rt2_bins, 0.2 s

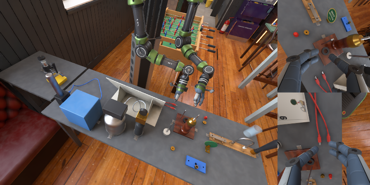R 457 22 110, 6 1 -100, -67 74 -3, 26, tips 0 -22 146, 12 21 146, -12 21 146. L 579 104 161, 51 -20 -84, 18 -93 33, 27, tips 0 22 146, 12 -21 147, -12 -21 147. Base. Camera 866 -555 862, -56 32 -76, 39 91 10

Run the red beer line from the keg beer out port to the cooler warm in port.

0 123 133 111 128 134 134 202 128 128 128 128 128 128 128 128 128 129 133 116 120 132 142 202 128 128 128 128 128 128 128 128 128 128 128 128
